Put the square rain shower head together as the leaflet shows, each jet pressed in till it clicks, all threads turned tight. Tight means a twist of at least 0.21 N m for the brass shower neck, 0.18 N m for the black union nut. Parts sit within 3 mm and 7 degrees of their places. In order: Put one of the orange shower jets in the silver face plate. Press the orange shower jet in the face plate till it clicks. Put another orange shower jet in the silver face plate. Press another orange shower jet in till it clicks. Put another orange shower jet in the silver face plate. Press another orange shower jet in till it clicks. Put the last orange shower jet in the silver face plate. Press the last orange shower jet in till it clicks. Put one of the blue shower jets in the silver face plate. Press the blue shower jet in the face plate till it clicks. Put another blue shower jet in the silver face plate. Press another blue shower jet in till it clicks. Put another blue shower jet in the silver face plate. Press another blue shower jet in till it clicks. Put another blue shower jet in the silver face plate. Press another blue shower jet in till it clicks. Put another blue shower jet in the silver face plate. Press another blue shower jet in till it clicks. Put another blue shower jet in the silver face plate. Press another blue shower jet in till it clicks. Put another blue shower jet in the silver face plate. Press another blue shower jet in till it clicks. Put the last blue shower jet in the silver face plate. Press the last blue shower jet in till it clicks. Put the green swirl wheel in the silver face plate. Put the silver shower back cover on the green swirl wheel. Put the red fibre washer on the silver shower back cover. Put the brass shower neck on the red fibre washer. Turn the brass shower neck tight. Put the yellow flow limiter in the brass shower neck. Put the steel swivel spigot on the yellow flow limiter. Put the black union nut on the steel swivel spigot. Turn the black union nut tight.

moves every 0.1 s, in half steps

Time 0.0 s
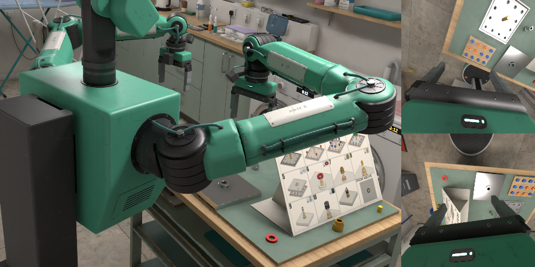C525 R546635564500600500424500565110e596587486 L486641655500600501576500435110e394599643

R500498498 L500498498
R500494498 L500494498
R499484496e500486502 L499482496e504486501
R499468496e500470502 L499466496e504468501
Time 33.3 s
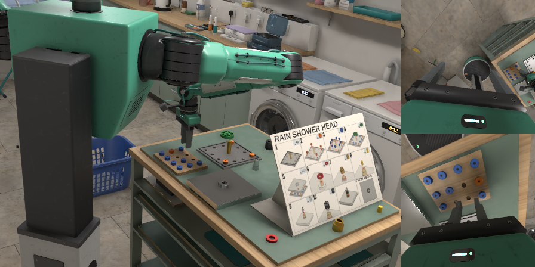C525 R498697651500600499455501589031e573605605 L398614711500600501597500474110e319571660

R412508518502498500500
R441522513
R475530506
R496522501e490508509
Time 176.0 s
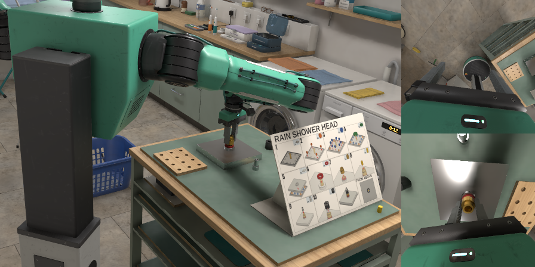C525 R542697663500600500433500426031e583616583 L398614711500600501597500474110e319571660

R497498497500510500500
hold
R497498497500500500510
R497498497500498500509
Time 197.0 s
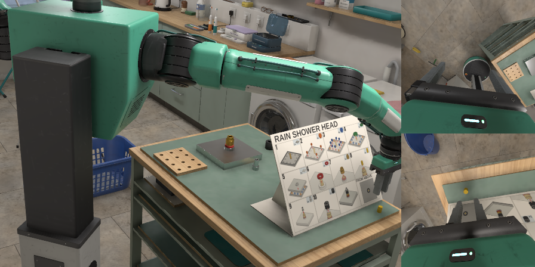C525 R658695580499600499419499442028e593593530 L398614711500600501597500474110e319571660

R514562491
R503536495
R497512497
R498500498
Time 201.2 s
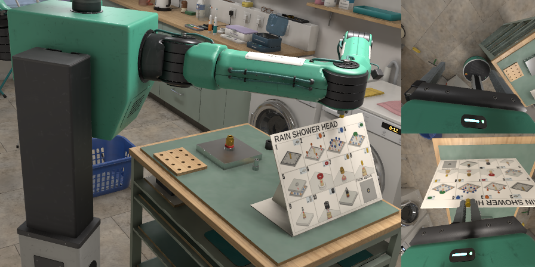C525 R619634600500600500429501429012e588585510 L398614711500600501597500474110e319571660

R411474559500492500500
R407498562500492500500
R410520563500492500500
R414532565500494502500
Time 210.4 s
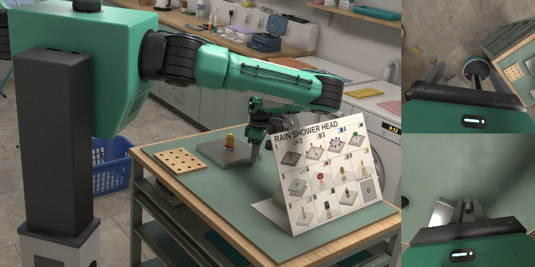C525 R563700640500600500470500405024e591607560 L398614711500600501597500474110e319571660

R443432558
R433434566
R431434567
R433438566
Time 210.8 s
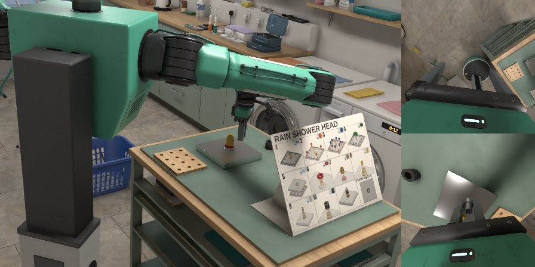C525 R549686655500600499470500405024e589607572 L398614711500600501597500474110e319571660

R439448559e477498571
R458480540e480500556
R476510522
R491516506
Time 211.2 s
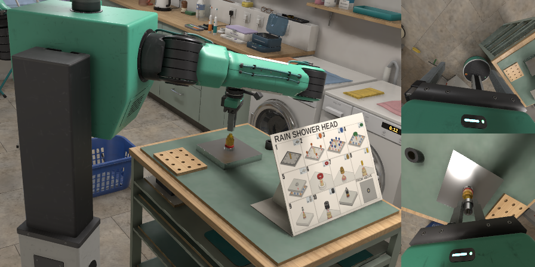C525 R541684663500600499470499405024e585608583 L397614711500600501597500474110e319571660

hold
hold
hold
R500508498
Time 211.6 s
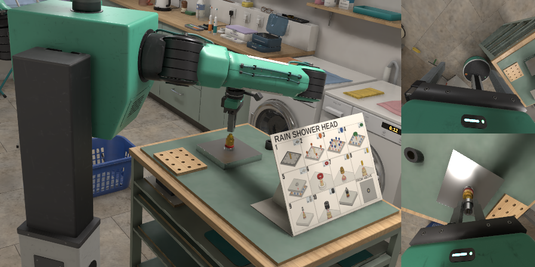C525 R542684663500600500470500405024e585608583 L398614711500600501597500474110e319571660

R500516498500498500500
R500516498500484500500
R500510498502470500500
R499506496502462500500
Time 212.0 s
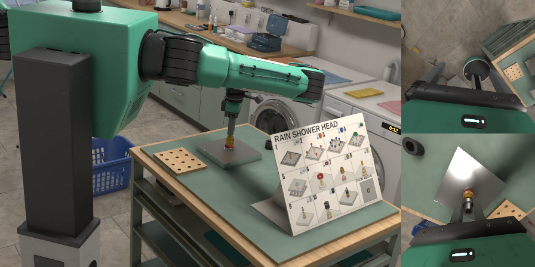C525 R542688663500600500484500401024e585609583 L398614711500600501597500474110e319571660

R499504496500464500500
R498502498500478500500
R498498498500492500500
hold
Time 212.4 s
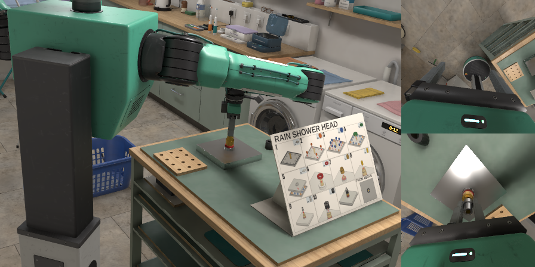C525 R542688663500600500498500400024e584609583 L398614711500600501597500474110e319571660

hold
R500498498
hold
R500502498
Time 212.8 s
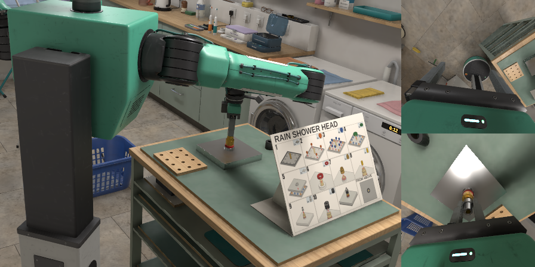C525 R542688663500600500498500400024e584609583 L398614711500600501597500474110e319571660

R500504498
R500504498
R500502498500500500515
hold
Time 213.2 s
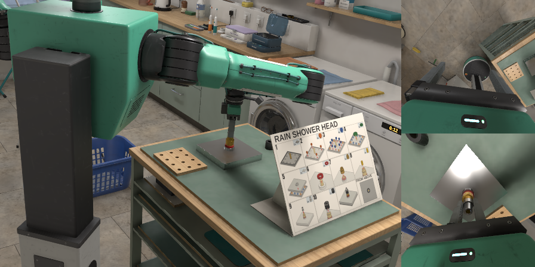C525 R542689663500600500498500400025e584610583 L398614711500600501597500474110e319571660

hold
hold
R500492498
R500460498
R502430500500496500500
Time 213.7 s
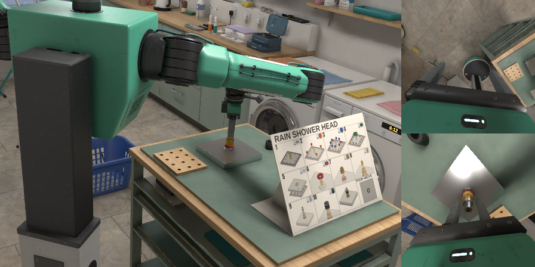C525 R542686663500600500497500400039e585609583 L398614711500600501597500474110e319571660

R516430507500484500500
R535452517500470500500
R558482530500464500500e498484511
R577508540500462500511
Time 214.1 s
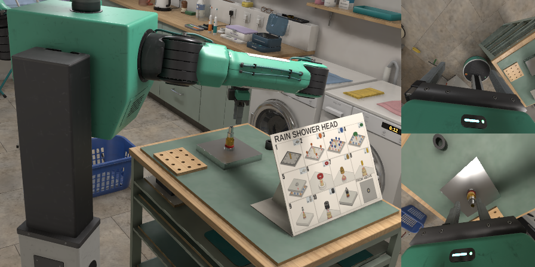C525 R549676667500600500516500401039e586604583 L397614711500600501597500474110e319571660

R586522546500462500500
R588524546500462500500
R586524544502460498500
R583526541502460498500
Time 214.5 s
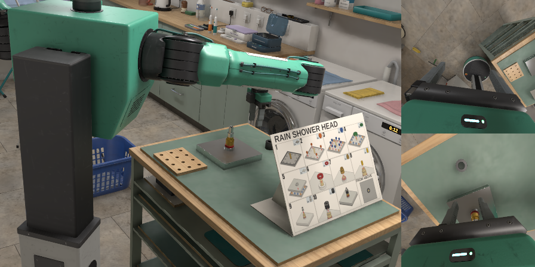C525 R567681677500600499543499410050e584605587 L398614711500600501597500474110e319571660

R572534537502462500500
R558544532502462500500
R542558523502462498500
R528564514502466498500
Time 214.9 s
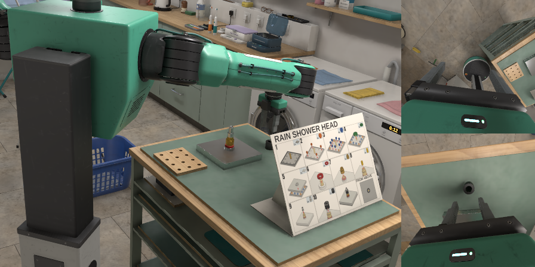C525 R581691684500600499566500425050e579609594 L398614711500600501597500474110e319571660

R513558505500474500500
R504540501500482500500
R500520498502490498500
hold
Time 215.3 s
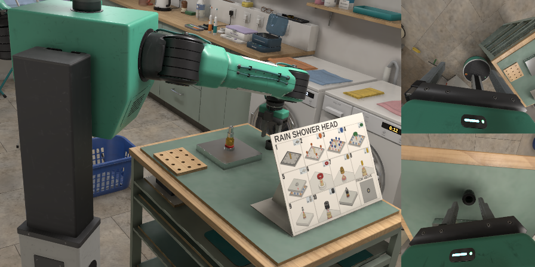C525 R583700685500600499576499435050e576614597 L398614711500600501597500474110e319571660

hold
hold
R502532500
R506560499
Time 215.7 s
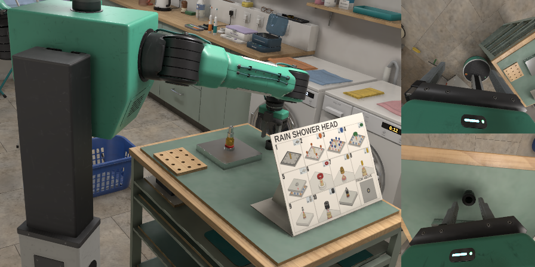C525 R583702685501600500576499435050e576615597 L398614711500600501597500474110e319571660

R503552497
R502518500
hold
R497496497
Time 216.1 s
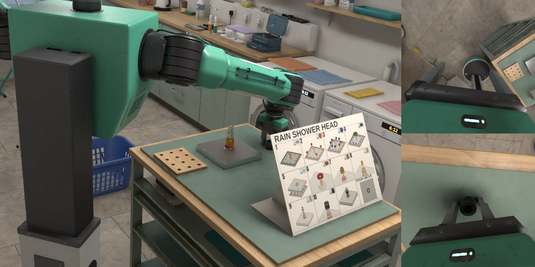C525 R584710685500600499576499435050e573618599 L398614711500600501597500474110e319571660

R497496497500500500480
hold
hold
hold
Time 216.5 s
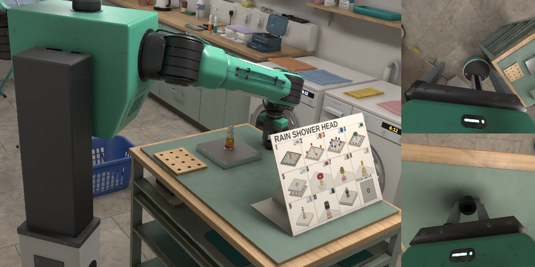C525 R583710685500600499576499435035e573618599 L398614711500600501597500474110e319571660

hold
R500490498500500500493
R497480497500498500504
R490460492500492500500
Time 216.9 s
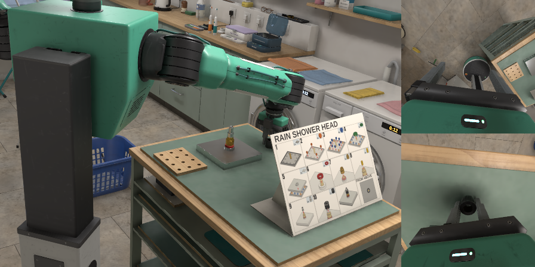C525 R583707684500600499577499436035e574617598 L398614711500600501597500474110e319571660

R480444486500484500500
R457436475500476500500
R434436464500472502500
R423440458500472502500
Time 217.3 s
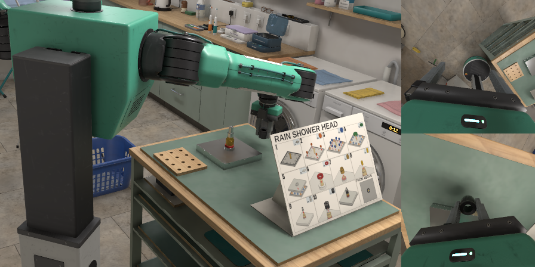C525 R573694679500600500587500451035e580611591 L398614711500600501597500474110e319571660

R423440458498472500500e519470477
R422442456498470500500e516470482
R421442458498470500500
R420444456498470500500
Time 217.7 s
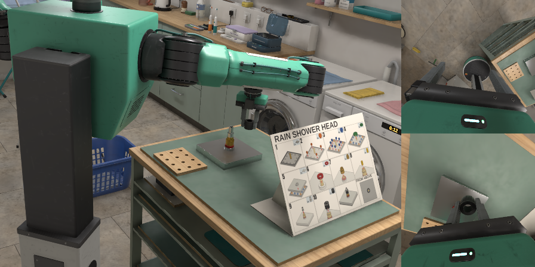C525 R557682671501600499596499470035e585605585 L398614711500600501597500474110e319571660

R422444456500472502500
R427452459500472502500
R437466465498474500500
R458494479498478500500
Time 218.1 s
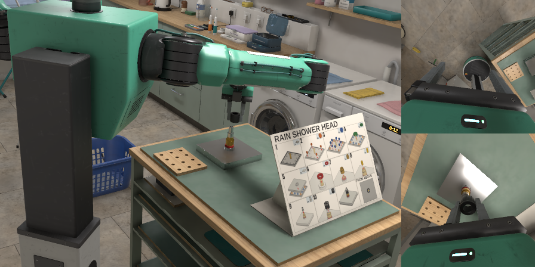C525 R543674663501600500599499490035e586602583 L398614711500600501597500474110e319571660

R479516490500484500500
R495518495500492500500
hold
R500498498
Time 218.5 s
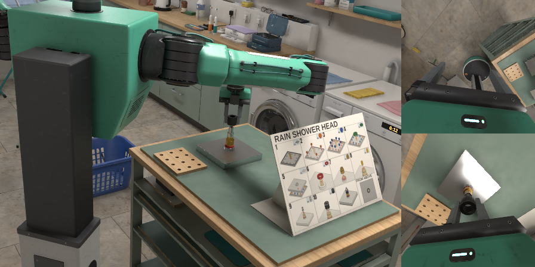C525 R542677663501600499600499495035e586603583 L398614711500600501597500474110e319571660

hold
R498500498
R499518496
R499536494
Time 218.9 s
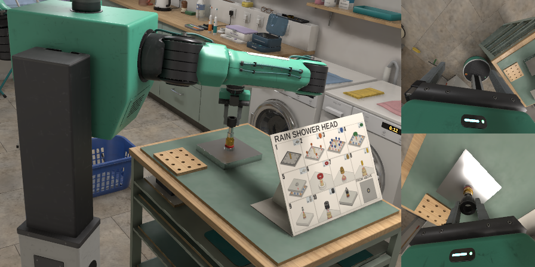C525 R541679663501600499600499495035e586603583 L397614711500600501597500474110e319571660

R499538494
R500530498500496500500
R500520498500484500500
R500510498500470500500
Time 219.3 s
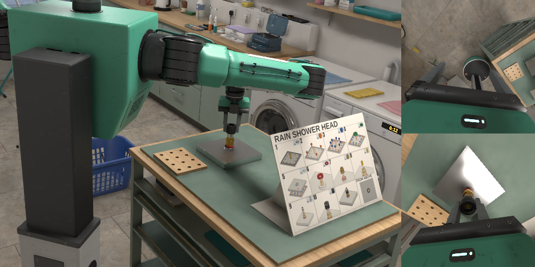C525 R542686662501600499600499503035e585606584 L398614711500600501597500474110e319571660

R500506498500462500500e497498507
R500506498500464500500
R498502498500476500500
hold
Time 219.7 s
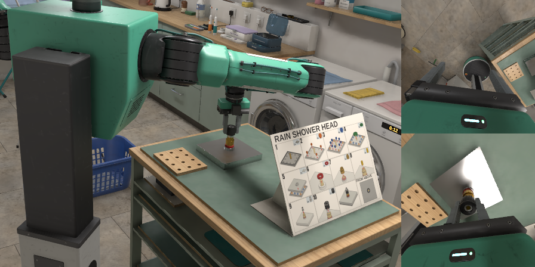C525 R541687663501600499597500524035e585606584 L398614711500600501597500474110e319571660

hold
hold
R502508498
R502518500
R502522500
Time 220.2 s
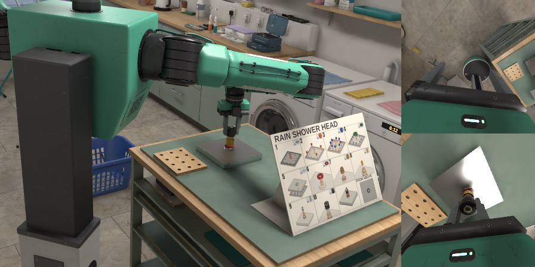C525 R542689663501600499597500524035e584607585 L398614711500600501597500474110e319571660

R500520498502506500500
R500512498502540500500
R499504496500576500500
R499504496500596500500e495510505
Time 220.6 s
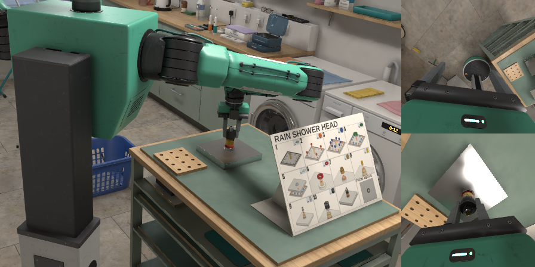C525 R542691663501600499600499497035e584609584 L397614711500600501597500474110e319571660

R499504496500600500500
R499504496500600500500
R497504497500600500500
R497504497500600500500e497510503
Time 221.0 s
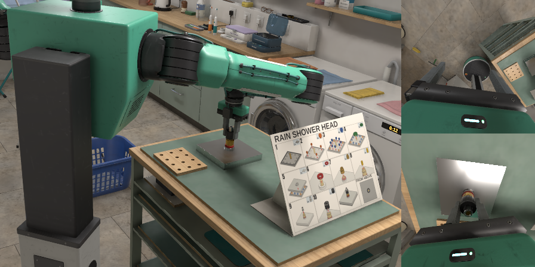C525 R541691663501600499573499432035e584610584 L397614711500600501597500474110e319571660

R498504498500598500500
R498504498500598500500
R498504498500600500500
R500504498500600500500
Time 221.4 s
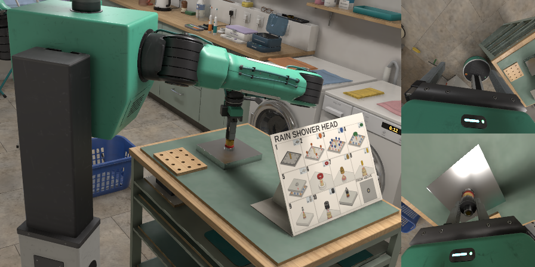C525 R541691663500600499510499401035e584612584 L398614711500600501597500474110e319571660

R500504498500596500500e497508503
R500504498500572500500
R500504498500548500500
R500504498500536500500
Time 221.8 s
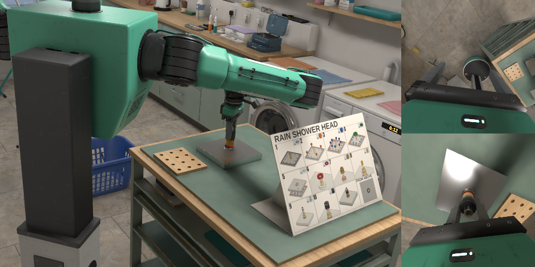C525 R541691663500600499459499409035e583613583 L397614711500600501597500474110e319571660

R500504498500534500500
R500504498500534500500
R500504498500532500500
R500504498500520500500
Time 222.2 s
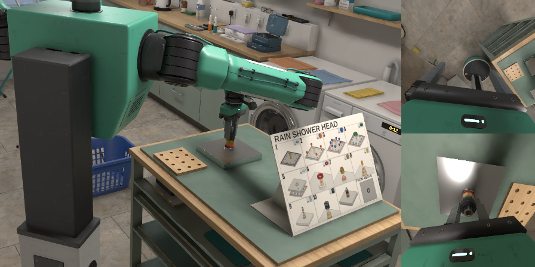C525 R541691663500600499438500421035e583614583 L397614711500600501597500474110e319571660

hold
hold
R500498498
hold
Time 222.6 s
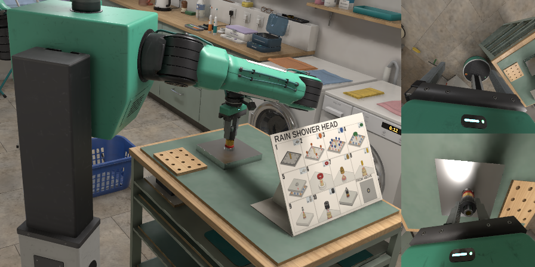C525 R541691663500600499436499423035e583614583 L398614711500600501597500474110e319571660

hold
hold
R500498498500500500510
R500498498500500500509
hold
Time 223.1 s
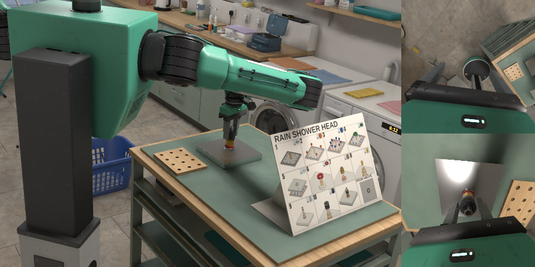C525 R541691663500600499436499423044e583614583 L398614711500600501597500474110e319571660

hold
R500498498500498500500
R500500498500464500500
R497500497500420500500
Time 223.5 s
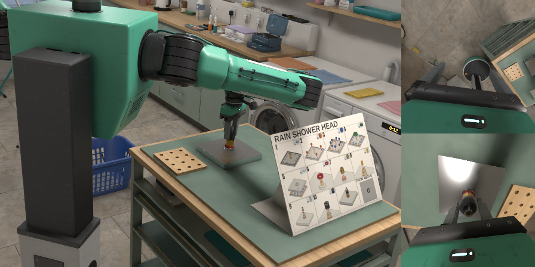C525 R542691663500600499451499413044e583614583 L398614711500600501597500474110e319571660

R497498497500396500500
R497496497500390500500
R499498496500388500500e500488508
R499498496502388500500
